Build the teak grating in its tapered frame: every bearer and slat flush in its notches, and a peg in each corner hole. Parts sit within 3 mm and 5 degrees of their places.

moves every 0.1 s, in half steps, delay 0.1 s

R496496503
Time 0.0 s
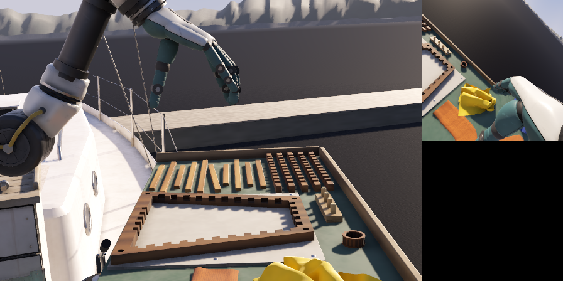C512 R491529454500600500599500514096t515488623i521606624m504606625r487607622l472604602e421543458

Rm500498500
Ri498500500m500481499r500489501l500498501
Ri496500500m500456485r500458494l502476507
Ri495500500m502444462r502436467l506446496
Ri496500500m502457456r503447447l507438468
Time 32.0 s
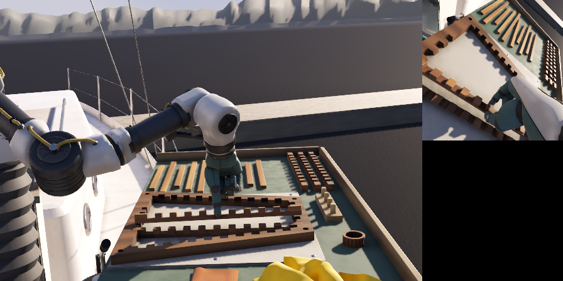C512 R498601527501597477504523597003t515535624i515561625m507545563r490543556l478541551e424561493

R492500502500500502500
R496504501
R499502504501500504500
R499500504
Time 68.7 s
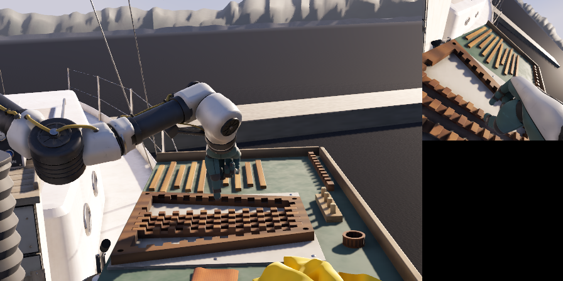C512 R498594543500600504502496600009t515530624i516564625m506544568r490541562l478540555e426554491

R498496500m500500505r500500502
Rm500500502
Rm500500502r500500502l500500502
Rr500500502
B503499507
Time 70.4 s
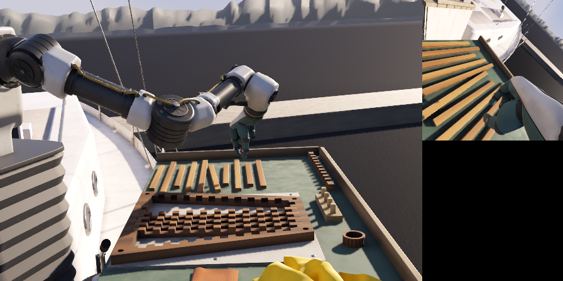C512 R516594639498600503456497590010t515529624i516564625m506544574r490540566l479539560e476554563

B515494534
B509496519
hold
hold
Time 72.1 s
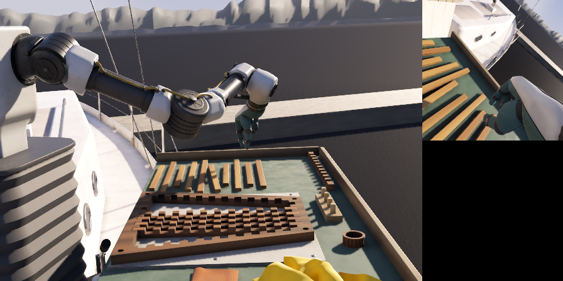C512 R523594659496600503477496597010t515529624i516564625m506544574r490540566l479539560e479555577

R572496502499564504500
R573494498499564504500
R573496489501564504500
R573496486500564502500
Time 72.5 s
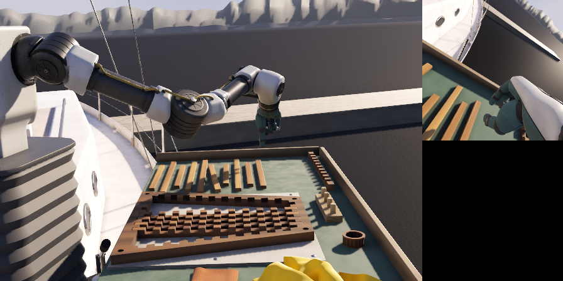C512 R538594660493600504519497598010t515529624i516564625m506544574r490540566l479539560e479555581

R571496478500562502500
R568496472501562504500
R566496464503564504500
R564496461503564504500
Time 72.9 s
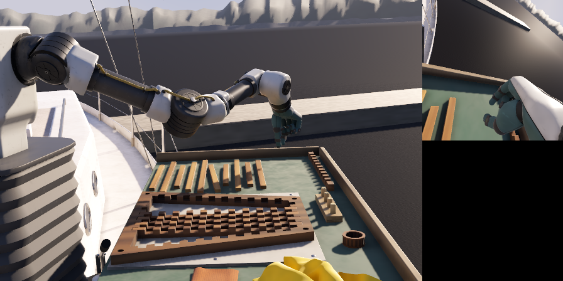C512 R552594656493599508558498582010t515529624i516564625m506544574r490540566l479539560e479555583

R560496455502564502500
R556496452502564502500
R548496445504564501500
R546496442504564501500
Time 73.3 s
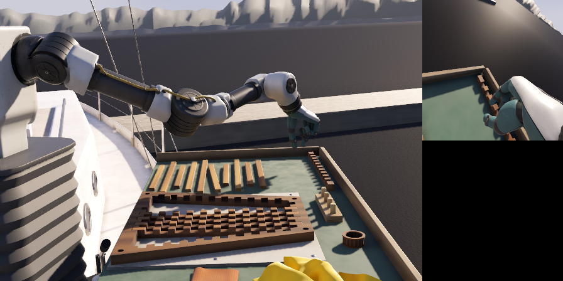C512 R564594647495599512586498550010t515529624i516564625m506544574r490540566l479539560e479555583

R539494439504564501500
R533496440504562501500
R524496446504552501500
R516496458502540500500
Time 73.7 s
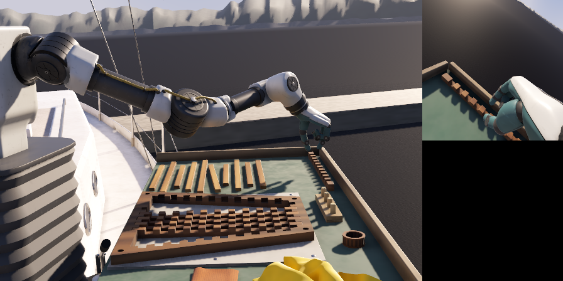C512 R572594636500599517599498511010t515529624i516564625m506544574r490540566l479539560e479555581

R507494474502524500500
hold
hold
hold
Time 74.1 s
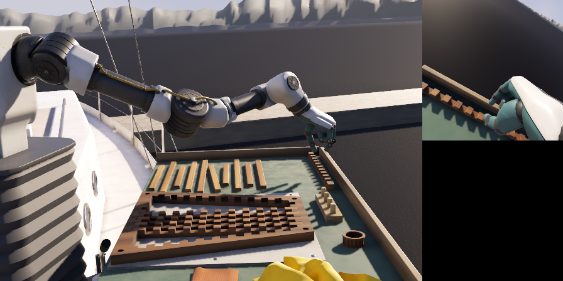C512 R574594632502598518600498497010t515529624i516564625m506544574r490540566l479539560e479555581

hold
hold
hold
R494498499
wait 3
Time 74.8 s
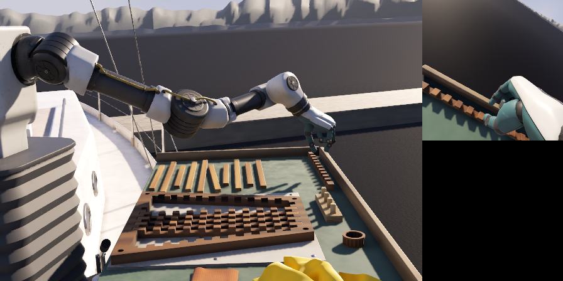C512 R574594632502598518600498497010t515529624i516564625m506544574r490540566l479539560e479555581

R494522499498500500500
R492550500
R492562502
R494552499
R494534499
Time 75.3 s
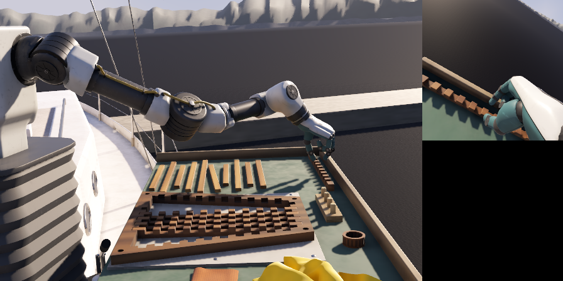C512 R574603633502599517600499497010t515529624i516564625m506544574r490540566l479539560e477558584

R491520498
hold
R495498497
R496496499
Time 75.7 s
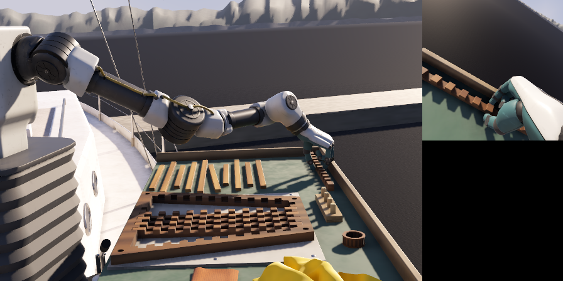C512 R573607633502599517600499497010t515529624i516564625m506544574r490540566l479539560e476559584

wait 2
Rt500505500i500496500
hold
Ri500495500
hold
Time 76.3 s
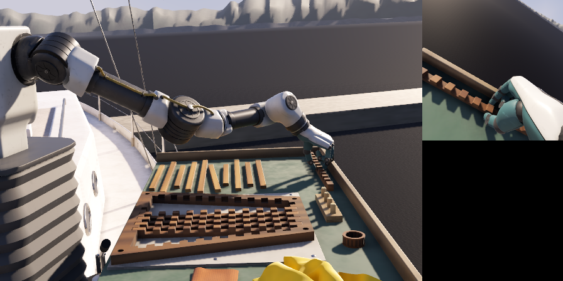C512 R573608633502599517600499497005t515533624i516562626m506544574r490540566l479539560e476559584

Rt501504499i501496499r500500499
Rt501508497i501492497m500500497r500500497l500500498
Rt501510497i501491497
Rt501511497i501490497m500500497r500500497l501500497
Rm500500497r500500497l501501497
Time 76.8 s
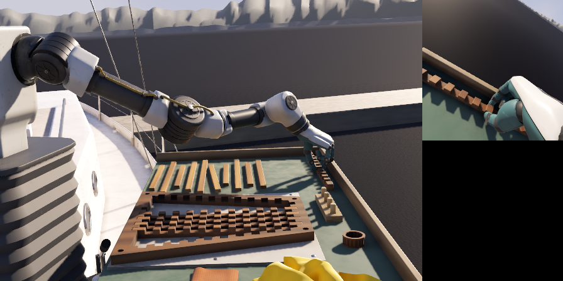C512 R573608633502599517600499497003t515533624i516560625m506544572r490540564l479539558e476559584

Rt501510497m500500497
Rm500500497r500500497l500500498
Rm500500497r500500497l500500498
hold
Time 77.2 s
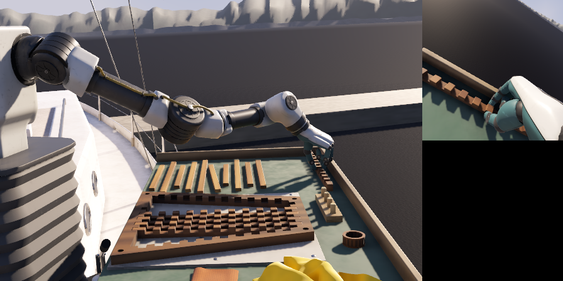C512 R573608633502599517600499497003t515534624i516560625m506544568r491540561l479539555e476559584

Rm500500497r500501497l500501498
hold
Rm500500497l500501498
Rm500500497r499501498
R496492499
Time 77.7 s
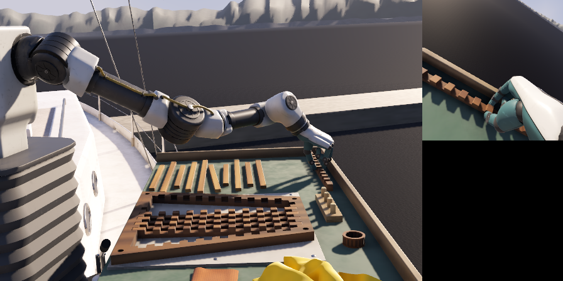C512 R573608633502599517600499497003t515534624i516560625m507544564r490541557l479541552e476559584

R496476499
R496456499m500501500r500502499l500501499
R491424498500494500500
R484406499500484502500
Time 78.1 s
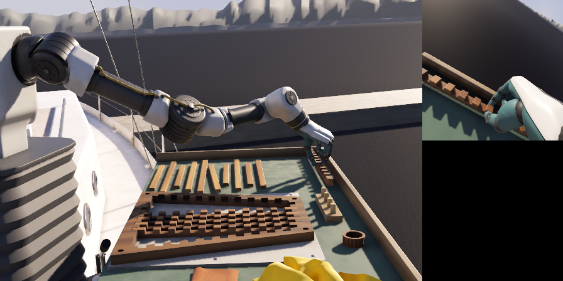C512 R573601633502599517600499498004t515534624i516560625m507545563r490543556l478542551e477558581

R468420502499466504500
R454454505498450509500
R444484507498440511500
R443492509498438509500
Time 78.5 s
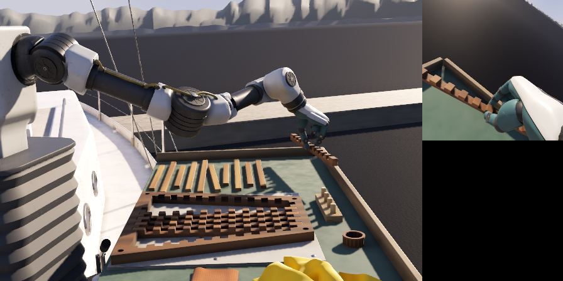C512 R566591634493599515597503526004t515534624i516560625m507545563r490543555l478542551e482550569

R443496509498436509500
R443496509496436509500
R443494511495436507500
R441496512493438507500
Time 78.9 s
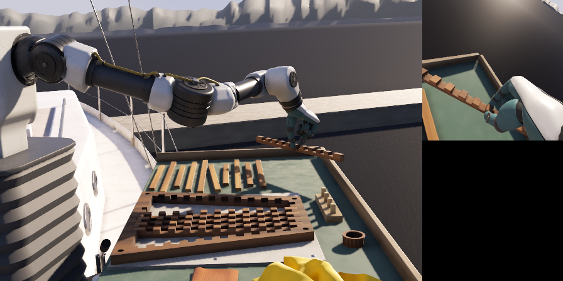C512 R555591636483598507577509563004t515534624i516560625m507545563r490543555l478542551e484544562

R443496511493438505500
R443496511493438505500
R441496510493438505500
R441496510493438504500
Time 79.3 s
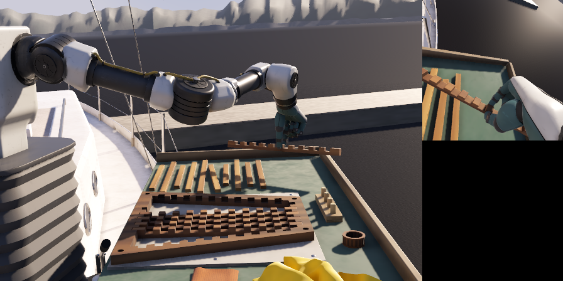C512 R544591638479598494545515588004t515534624i516560625m507545563r490543555l478542551e484544565

R441496510493438504500
R439496512490436502500
R439496512490438502500
R437496513490438500500
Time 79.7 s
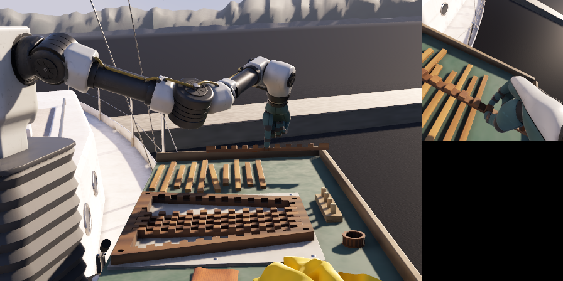C512 R533591640483597480506521598004t515534624i516560625m507545563r490543555l478542551e483548573

R439496510491438498500
R440496508491438498500t500509498
R448496506493448497500
R458496506494460499500
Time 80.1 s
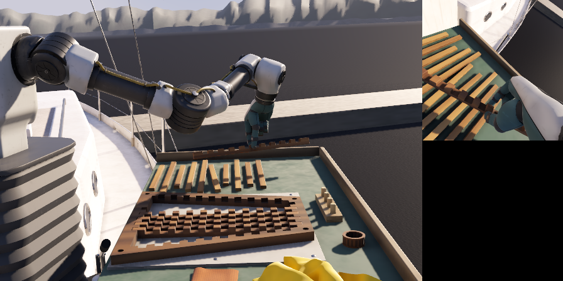C512 R523591641495595470468526591004t514534624i516560625m507545563r490543555l478542551e480552580

R476496503498478498500
hold
R497496496500500500500
hold
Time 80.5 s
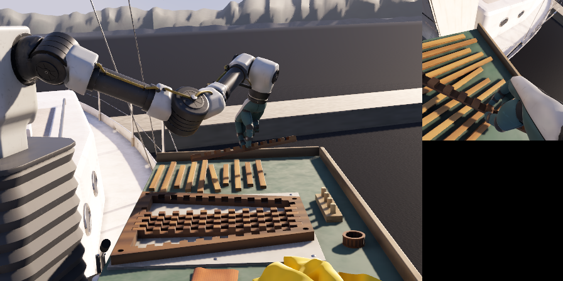C512 R521591642498595469459528587004t514534624i516560625m507545563r490543555l478542551e480554581

hold
B499501496
B495505486
B489510471
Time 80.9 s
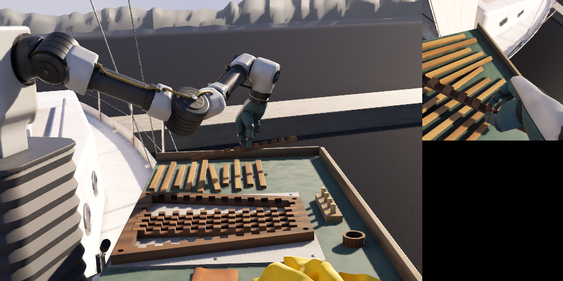C512 R521591639497595469461528588004t514534624i516560625m507545563r490543555l478542551e479554579

B484515455
B479520442
B476523433
B474525427
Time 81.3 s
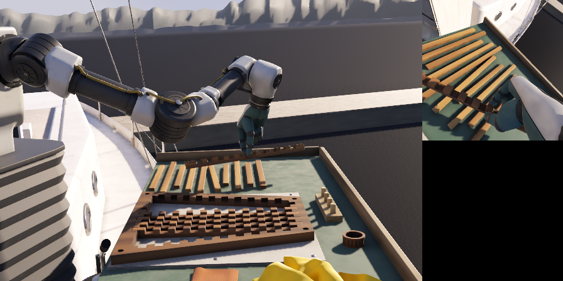C512 R518591608493595470475528593004t514534624i516560625m507545563r490543555l478542551e468553555

B474526424
B475526427
B477524432
B480520441
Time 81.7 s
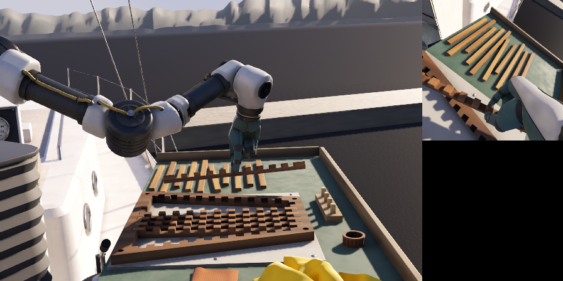C512 R507590568486595472495527596004t514534624i516560625m507545563r490543555l478542551e447554527

B484515453
B488511467
B494505484
Rt502510497
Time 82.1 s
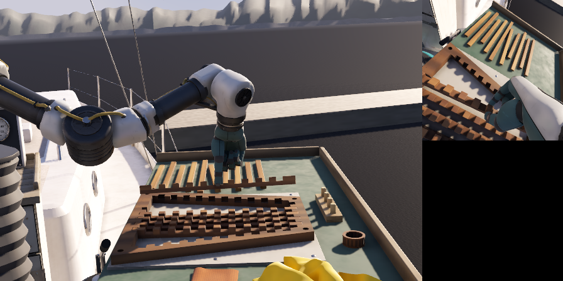C512 R498590549484595474505527596004t514534624i516560625m507545563r490543555l478542551e434554515

hold
hold
hold
hold
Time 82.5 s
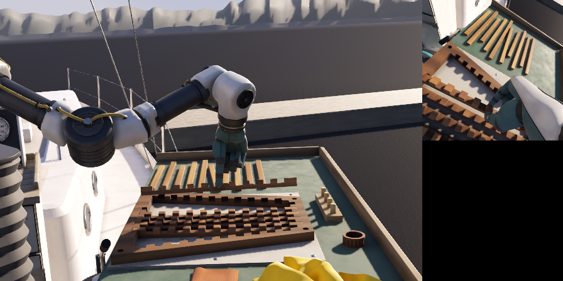C512 R500591550483595473504528596004t515534624i515560625m507545563r490543555l478542551e435554515

hold
hold
hold
R499512504502500500500
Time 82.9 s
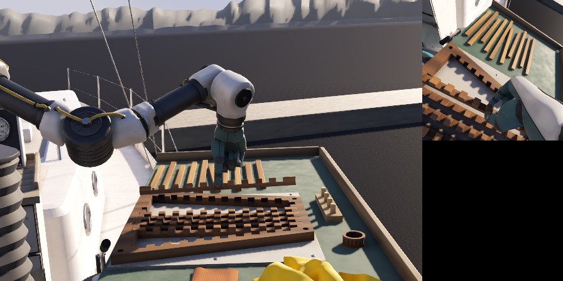C512 R499591550484595473505528596004t515534624i515560625m507545563r490543555l478542551e435554515

R497528507504500499500
R495538507506500501500
R497536505
R496528503
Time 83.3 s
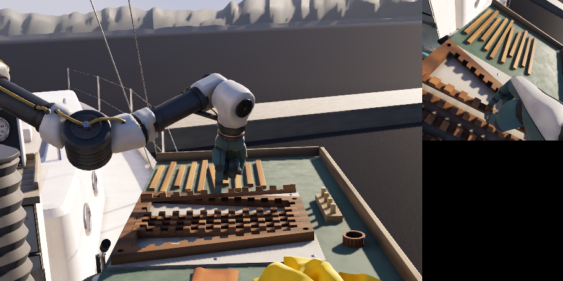C512 R499597551483596476504525597004t515534624i515560625m507545563r490543555l478542551e434556516

R496520503
R492508502
R490502500
R492500500500500502500
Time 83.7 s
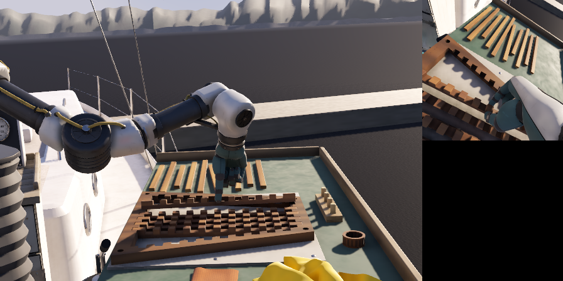C512 R498601552483596476504525597004t515534624i515560625m507545563r490543555l478542551e433557516

R496502501501500504500
R499502504
R499500504502500502500
R498498502508502500500
